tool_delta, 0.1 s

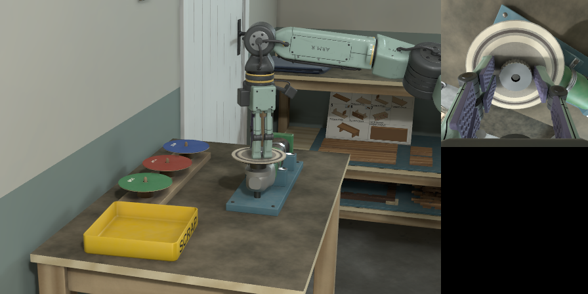R 89 464 1532, 0 100 0, -23 0 97, 48. Base. Camera 604, 0 29 96, 100 -1 0

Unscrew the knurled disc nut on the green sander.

R500500500500500500490 B500500500
